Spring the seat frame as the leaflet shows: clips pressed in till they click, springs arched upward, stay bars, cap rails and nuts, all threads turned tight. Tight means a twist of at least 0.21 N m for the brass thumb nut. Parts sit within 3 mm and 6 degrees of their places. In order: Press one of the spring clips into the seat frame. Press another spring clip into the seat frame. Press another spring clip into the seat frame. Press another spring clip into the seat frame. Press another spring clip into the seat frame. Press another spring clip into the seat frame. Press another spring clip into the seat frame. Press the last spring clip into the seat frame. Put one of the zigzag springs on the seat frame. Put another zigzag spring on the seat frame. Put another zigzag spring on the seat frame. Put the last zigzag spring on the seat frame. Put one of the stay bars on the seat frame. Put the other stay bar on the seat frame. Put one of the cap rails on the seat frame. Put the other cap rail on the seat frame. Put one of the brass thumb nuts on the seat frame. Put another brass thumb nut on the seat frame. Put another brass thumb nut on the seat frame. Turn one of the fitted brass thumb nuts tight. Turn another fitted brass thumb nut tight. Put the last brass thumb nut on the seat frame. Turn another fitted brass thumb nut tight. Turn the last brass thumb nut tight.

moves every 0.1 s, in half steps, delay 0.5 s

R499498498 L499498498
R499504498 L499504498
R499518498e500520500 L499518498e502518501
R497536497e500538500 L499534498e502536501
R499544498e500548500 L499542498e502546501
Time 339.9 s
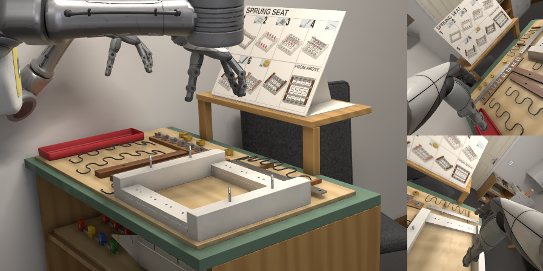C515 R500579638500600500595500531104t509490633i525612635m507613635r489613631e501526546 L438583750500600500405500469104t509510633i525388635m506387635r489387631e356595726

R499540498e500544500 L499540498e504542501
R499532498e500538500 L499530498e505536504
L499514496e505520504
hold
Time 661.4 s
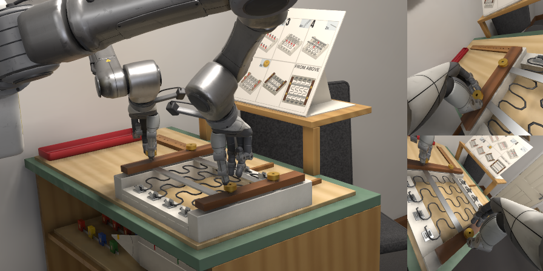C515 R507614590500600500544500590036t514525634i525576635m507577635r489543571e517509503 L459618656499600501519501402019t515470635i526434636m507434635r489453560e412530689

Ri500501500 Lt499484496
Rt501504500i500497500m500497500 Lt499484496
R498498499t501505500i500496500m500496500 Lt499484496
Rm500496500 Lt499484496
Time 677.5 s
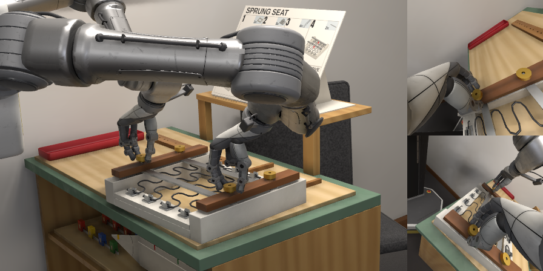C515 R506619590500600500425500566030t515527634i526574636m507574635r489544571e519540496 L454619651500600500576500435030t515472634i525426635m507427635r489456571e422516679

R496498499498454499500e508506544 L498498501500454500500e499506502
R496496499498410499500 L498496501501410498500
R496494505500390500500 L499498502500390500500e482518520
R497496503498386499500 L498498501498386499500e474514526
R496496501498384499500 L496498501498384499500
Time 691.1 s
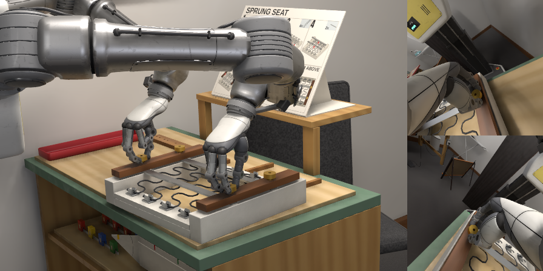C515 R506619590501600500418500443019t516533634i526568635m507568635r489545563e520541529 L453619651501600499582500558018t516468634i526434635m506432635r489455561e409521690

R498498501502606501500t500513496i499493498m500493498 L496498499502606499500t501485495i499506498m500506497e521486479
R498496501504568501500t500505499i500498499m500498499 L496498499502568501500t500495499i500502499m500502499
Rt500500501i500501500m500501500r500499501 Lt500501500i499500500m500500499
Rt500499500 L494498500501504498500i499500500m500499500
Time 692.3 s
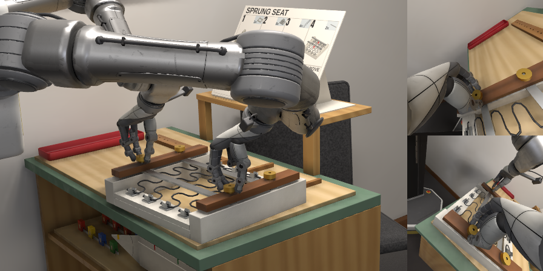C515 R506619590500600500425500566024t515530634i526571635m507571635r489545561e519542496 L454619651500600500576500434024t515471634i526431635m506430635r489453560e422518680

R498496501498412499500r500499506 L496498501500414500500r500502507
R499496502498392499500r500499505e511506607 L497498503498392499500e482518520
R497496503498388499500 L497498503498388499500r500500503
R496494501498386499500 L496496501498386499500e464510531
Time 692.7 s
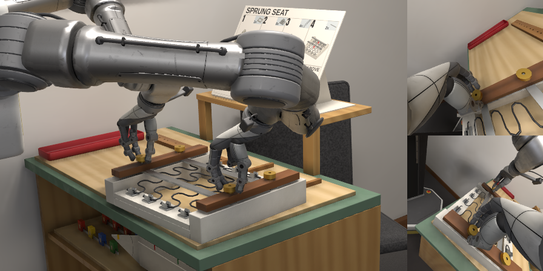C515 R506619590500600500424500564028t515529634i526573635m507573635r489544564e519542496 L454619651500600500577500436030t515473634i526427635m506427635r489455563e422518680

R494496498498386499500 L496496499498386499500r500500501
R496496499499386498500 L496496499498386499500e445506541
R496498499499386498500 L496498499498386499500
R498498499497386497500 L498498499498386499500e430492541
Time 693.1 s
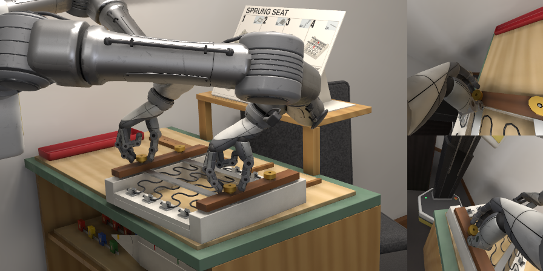C515 R507619590500600501400500500029t515528634i526573635m507574635r489543570e521543514 L454619651500600500600500501030t515473634i526426635m506427635r489457570e418521684

R498498499497386497500 L498500499498386499500
R498498499497386497500 L498500499499386498500e427474531
R499500498498394499500 L496500499499394498500
R499498498498432499500 L498496499499432498500
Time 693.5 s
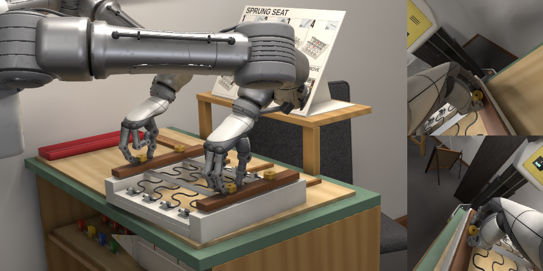C515 R506619590500600502432501427029t515528634i526573635m507574635r489543571e519540532 L453619651500600501568499573030t515473634i526426635m506427635r489457571e406521692

L499496498498474499500
hold
Rt500501500i500499500m500499500 Lt500498500i499502500m500501500
Rt501505500i500496500m500496500 Lt501495500i499505500m500505500
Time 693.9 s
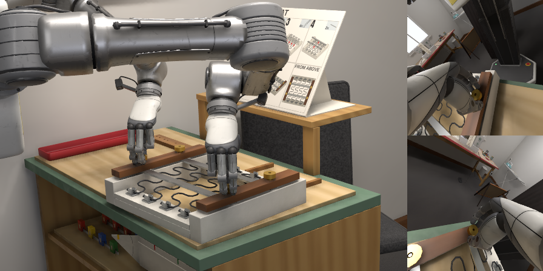C515 R506619590500600501506501400029t515528634i526573635m507574635r489543571e518534542 L453620651500600501494499600030t515473634i526426635m506427635r489457571e391514699

Lt501495500i500505500
Ri500496500m500496500 Lt501495500i500505500m500505500
Rt500499500i500496500m500495500 Lt500501500i500505500m501500500
Ri500495500m499500500 Lt500499500i500501500m500501500
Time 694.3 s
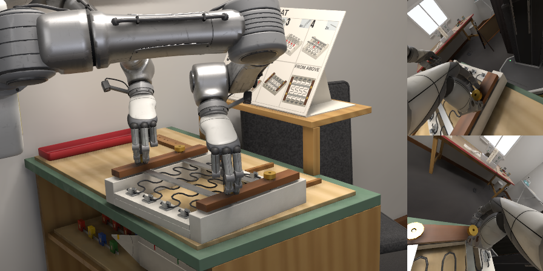C515 R506619590500600500517500401029t515528634i526573635m507574635r489543571e517533543 L454619651500600500483500599030t515472634i526426635m506427635r489457571e389513699

Rt500505499i499499499m500499499 Lt501491498i499503499m500504498r500500499
Rt501514497i499497499m500496498r500501498 Lt502484496i499505498m500507497r500500497
R498500499500506500500t502517495i499496498m500494497r500500497 L498498499500506500500t502484495i499506498
R499500498500544500500t501512497m500495498r500500497 L499498498500544500500t501485496i499507498m500507498r500500497e529524494
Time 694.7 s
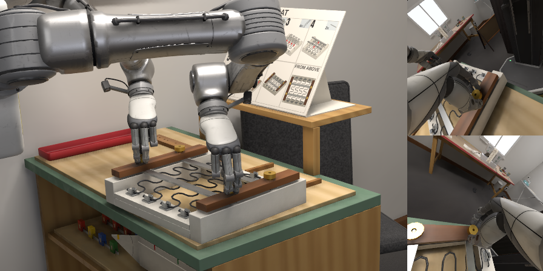C515 R506619590500600500517500401023t515531634i526569635m507570635r489543571e517533543 L453619651500600500483500599022t515469635i526431636m506430636r489457571e389513699

R499500498501586498500t501512496i499494498m500494498r500500497 L499500498502586501500t501486496r500500497
R499500496502610501500t501513496i499493498m500493498r500500497 L499498496502608501500t501486496i499508498m500509497r500500497e574542473
R499498496502614501500t501515495m499492497r500500497e508532457 L497498497502614501500t501484495i499509497r500499497e584528461
R499498498502614501500t501517495i498492498m499491497r500501497 L497498497502614501500t502481494m500510496r500499497
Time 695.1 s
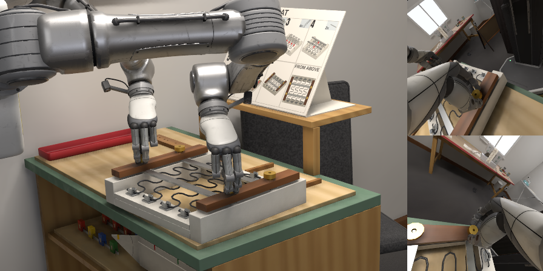C515 R506619590500600500515500401020t516533634i526569635m507570635r489544569e517533543 L453619651500600500485500599020t516467634i526432635m507431635r489457569e389514699

R499498498502612501500t501518495i498492498r500501497 L497498497502612501500t502480494i498509497r500499497e577518455
R497498497502612501500t501518494i498491497r500501497 L496498499502612501500t502480493r500499497e574510452
R496498499502614501500t501518494r500501497 L496498499502614501500t502480493e563498453
R498498499502612501500t501519494 L496498499502614501500t502479493r500499498
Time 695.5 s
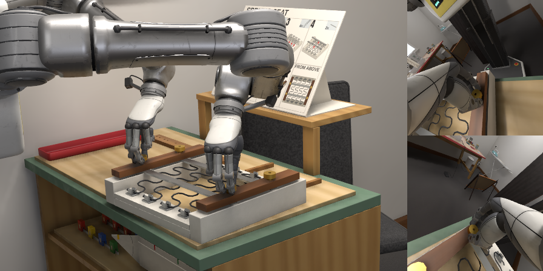C515 R506619590500600500447500415019t516533634i526568635m507569635r489544566e519539536 L454619651501600500552500585019t516467634i526433635m507431635r489456565e402520695

R498498499502612501500t501519494r500501499 L496498499504612501500t502479494r500499499e541496466
R498498501502614499500t501518494r500501499 L496498499502612501500t502480494r500499499e533490470
R498498501502606499500t501514496i499493498m500494498 L496498499502606501500t501485495i499506498m500507497
R496498501504568501500t500505499i500498500m500498500 L496498499502570499500t500495498i500502499m500502499
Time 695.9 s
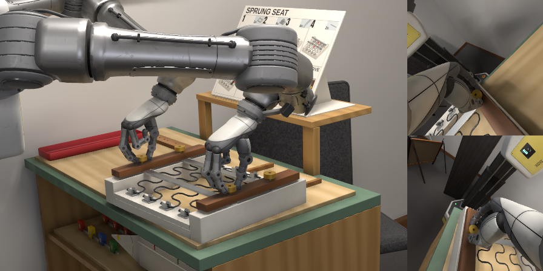C515 R506619590501600499402500480019t516533634i526568635m506568635r489545562e520544520 L454619651501600499598499520019t516468634i526433635m507432635r489455561e415521686

R498498501504526501500t500499500i500501500m500501500r500499501 Lt500501500i499500500m500499500r500501500
Li499500500
Ri499501500m500501500 L496498501500500500500t500501500i500499500m500499500
Rt500500499i499501500m500502500 L496498499i500499500m500499500
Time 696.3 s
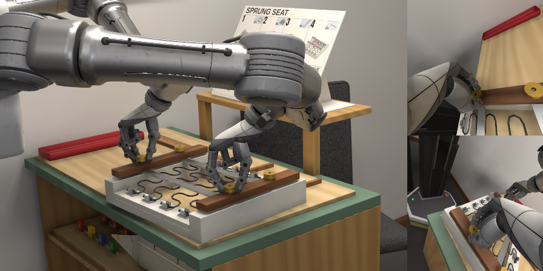C515 R506619590501600499418501557019t516533634i526568635m506568635r489546560e519542499 L454619651500600500583500444019t516468634i526433635m507432635r489454560e421519681

Rt500498500i500503500m500503500 Lt500502500i500497500m500497500
Lt500503500i500496500m500496500
Lm500497500
Rt500498500m500501500r500499503 Lt500501500r500501504
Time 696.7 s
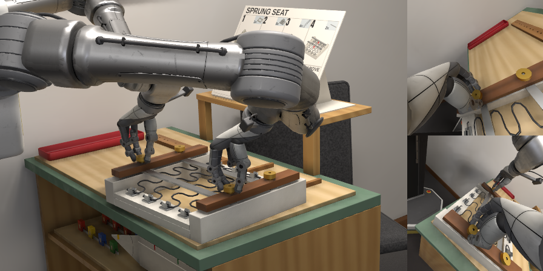C515 R506619590500600500425500566022t515531634i526570635m506569635r489545561e519542496 L454619651500600500575500434023t515470634i526432635m507431635r489455560e421519681

Rm500501500r500499506 Li500499500r500501506
Rr500499506 Lr500502507
Ri499501500m501501500r500499506 Li500499500m500499500r500501506
Rr500499504 Lr500501505
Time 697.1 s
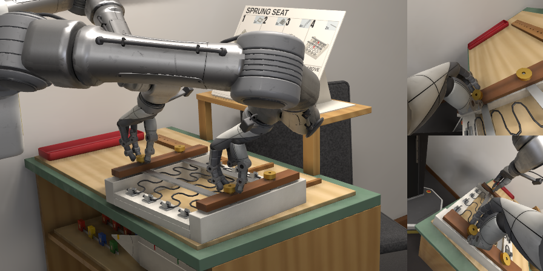C515 R507619590500600500425500566027t515529634i526573635m506572635r489545561e519542496 L454619651500600500575500434029t515473634i526428635m507427635r489455560e421519681

Rr500500503
R496498499500492500500 L498500501500492500500r500500502
R496496499498454499500r500500501 L498498501500454500500
R498496501499414498500 L496498501499414498500e491510510
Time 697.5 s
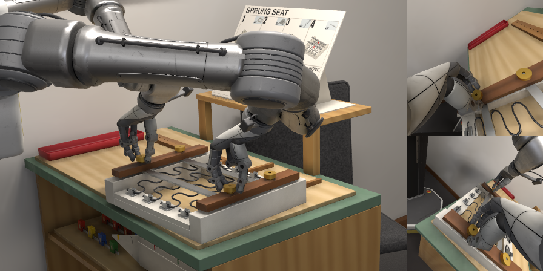C515 R506619590500600500425500566029t515528634i526573635m506573635r489544568e519542496 L454619651500600500575500434030t515473634i526427635m507427635r489457568e421519681

R499496504500392500500 L497498503498392499500
R497496503498388499500 L497496503498386499500e475512524
R495496503498386499500 L496496501498386499500
R494496500499386498500 L494496498500386500500e454510537
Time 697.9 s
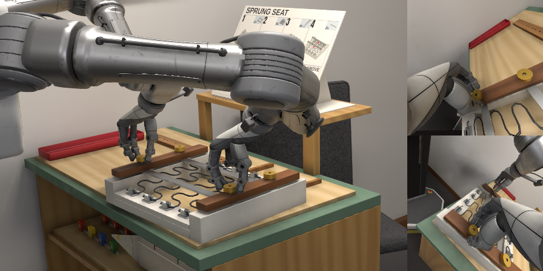C515 R506619589500600500417500555029t515528634i525574635m507573635r489544571e519543499 L454619651500600501583500445030t515473634i526426635m507426635r489457571e421520681

R496496499499386498500 L494498498498386499500e447506539
R498496499497386497500 L496498499498386499500
R498498499496386499500 L498500501498388499500e428496542
R498498499496388499500 L498500501498388499500e425484537
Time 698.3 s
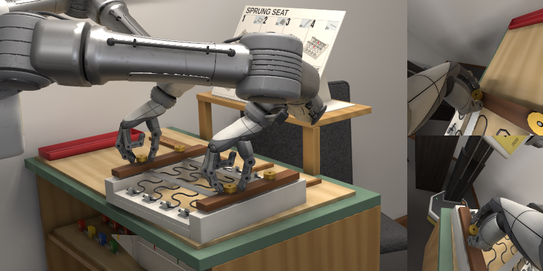C515 R506619590500600501402500479030t515528634i525574635m507574635r489543571e520544519 L454619651501600501598499521030t515473634i526426635m507426635r489457571e415521686

R498498499499386498500e489454555 L496500499499386498500
R499500498499394498500e488436549 L497498497499394498500e453482518
R499498498499432498500 L497496497497432497500
R499498498498474499500 L496498499499472498500
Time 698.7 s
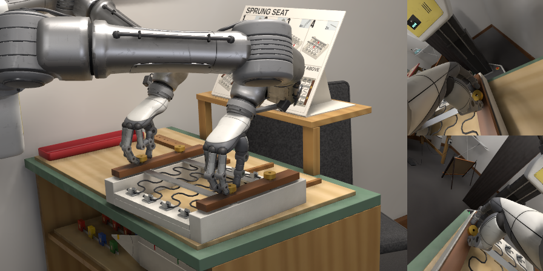C515 R506619590500600501449500414030t515528634i525574635m507574635r489543571e519540535 L454619651500600501552499586030t515473634i526426635m507426635r489457571e402520694

hold
R503500497500500500500i500499500m500499500 Lt500498500i500501500m500502500
Rt501503500i500496500m500496500 Lt501495500i500505500m500505500
hold
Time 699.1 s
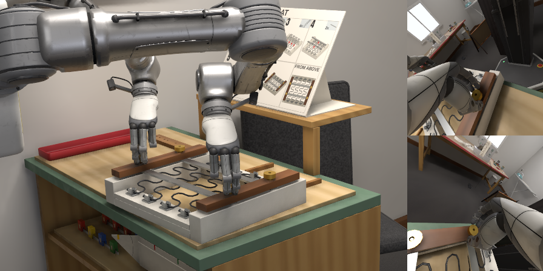C515 R506619590500600500515500401030t515528634i525574635m507574635r489543571e517530544 L453619651500600500485500599030t515473634i526426635m507426635r489457571e390514699

Rt500503500i500496500m500496500 Lt501496500i500505500m500505500
Rt500498500i500496500m500496500 Lt500501500i500505500m500501500
Ri500496500m500495500 Li500505500
Ri500496500m500501500 Lt501494499i499502500m500503499
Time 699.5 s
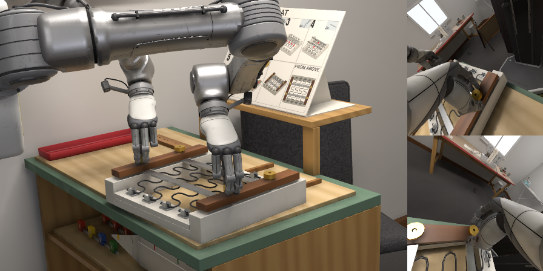C515 R506619590500600500517500402028t515528634i525573635m507572635r489543571e517530544 L453619651500600500482500598027t515471634i526428635m507428635r489457571e389513699

Rt500503500i500499500m500499500 Lt501487497i498504498m500506498r500499497
Rt501511498i499496499m499495498r500500498 Lt501484496i498505497m500507497r500500497
Rt501515497i499494498m499493497r500500497 Lt501486496i499506497r500500497
R498498499500508500500t501510498i499495498r500500497 L499498498500508500500t501486496i499508498m499508497r500500497
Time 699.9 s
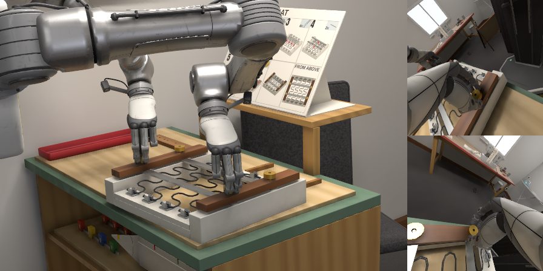C515 R506619590500600500517500402024t515529634i525568635m507569635r489543571e517529544 L453619651500600500482500598023t515470634i526432636m507430636r489457571e389513699

R498498499500546500500t500511497i499494498m500493497r500500497 L499498498500546500500t501486496r500500497e524530496
R498500499502586501500t500511497r500500497 L499498498500586500500t501486496r500500497e554544486
R498500499502608501500t500512497i499493498r500500497 L501500498500608500500t501485496r500499497e574540473
R499498498502612501500t500513496i499492497m500492497r500501497 L499500498502614501500t501483495i499508498m500509497r500499497
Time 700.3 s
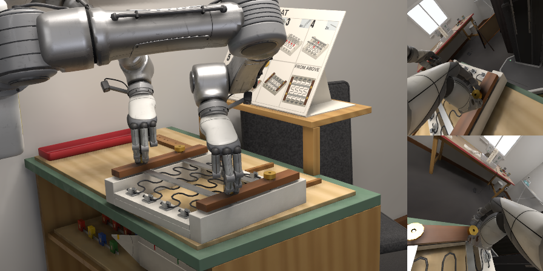C515 R506619590500600500517500402020t515531634i525567635m507568635r489543569e517530544 L453619651500600500482500598020t516468634i525432635m507431635r489457568e389513699

R498498499502612501500t500515496i499491497m500491497r500501497 L499498498502614501500t501481494i499509497m500510496r500499497e583522457
R498500499502612501500t500516495m499490496r500501497 L499498498501614502500t501480494r500499497
R498498499502612501500t500516495i498491497r500501497 L499498498501614502500t501480493e574506450
R498498499502612501500t500516495e506512412 L499498498502612501500t501480494r500499499
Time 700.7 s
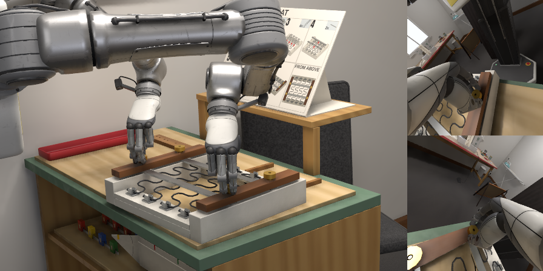C515 R506619590500600500466500406020t516532634i525568635m507568635r489543566e518535540 L453619651501600500534500594019t516468634i526433635m506432635r489456565e397519697

R498498499502612501500t500516495r500501498 L497498497502612499500t501480494r500499499
R498498499502612501500t500516495r500502499 L497498497502614499500t500480494
R498498499502612499500t500515495 L497500497502614501500t500480494e531492471
R498498499502606499500t500512497i499493498m500493498 L496498499502606501500t500485495i498506498m500507497
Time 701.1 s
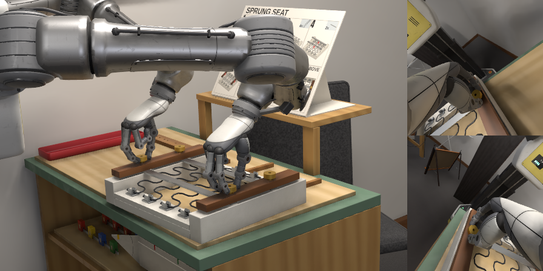C515 R506619590501600500408500461019t516532634i526567635m506568635r489545562e520541525 L454619651500600499592500540018t516468634i526435635m506432635r489455561e412522688

R498498499504568501500t500504499i500498499m500498499r500499500 L494498498502568501500t500495499i499502500m500502500
R498498501t500499500i500501500m500501500 L494498498502528499500t500501500i500499500m500499500
hold
R498498501501500498500t500499500i499501500m500501500 L496500499500500500500t500501500
